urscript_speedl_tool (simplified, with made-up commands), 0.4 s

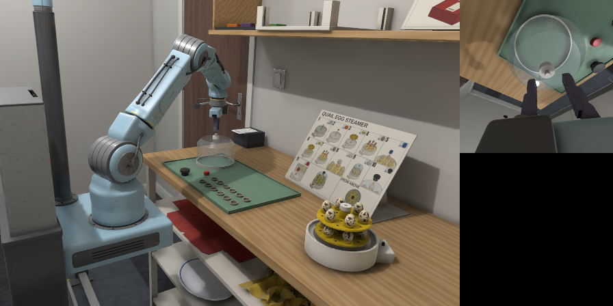R -40 352 1497, 0 100 0, -12 0 -99, 38. Base. Camera 514, 1 30 96, 100 -4 0

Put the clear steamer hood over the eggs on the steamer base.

speedl(in_tool([-0.002, 0.003, 0.070, 0.00, 0.00, 0.00]), a=5)
rq_move(152)
set_base([0.000, 0.000, 0.000])
